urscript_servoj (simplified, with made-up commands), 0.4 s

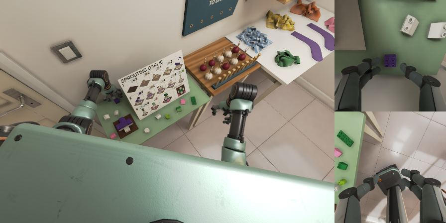R joints 6 -5 106 -5 -112 113, 441 -215 914, 0 0 -100, -41 -91 0, 47, tips 0 -33 145, 12 32 146, -12 31 146. L joints 19 24 61 21 -78 -59, 507 450 794, 5 4 -100, -67 75 0, 42, tips 0 31 146, 12 -29 146, -12 -29 146. Torso joints 821. Base. Camera 114 12 1561, 42 8 -90, 19 -98 0
right: servoj([0.1127, -0.0797, 1.8498, -0.0813, -1.9600, 1.9693])
right: rq_move(160)
right: set_thumb([0.000, -0.033, 0.145])
right: set_index([0.012, 0.032, 0.146])
right: set_middle([-0.012, 0.031, 0.146])
left: servoj([0.3253, 0.4144, 1.0617, 0.3637, -1.3627, -1.0359])
left: rq_move(170)
left: set_thumb([0.000, 0.031, 0.146])
left: set_index([0.012, -0.029, 0.146])
left: set_middle([-0.012, -0.029, 0.146])
set_torso([0.821])
set_base([0.000, 0.000, 0.0000])

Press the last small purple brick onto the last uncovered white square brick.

right: servoj([0.1132, -0.0795, 1.8490, -0.0812, -1.9598, 1.9695])
right: rq_move(158)
right: set_thumb([0.000, -0.034, 0.146])
right: set_middle([-0.012, 0.032, 0.146])
left: servoj([0.3592, 0.3901, 0.9537, 0.3386, -1.2941, -0.9929])
left: set_thumb([0.000, 0.030, 0.146])
set_base([0.000, 0.000, -0.0002])
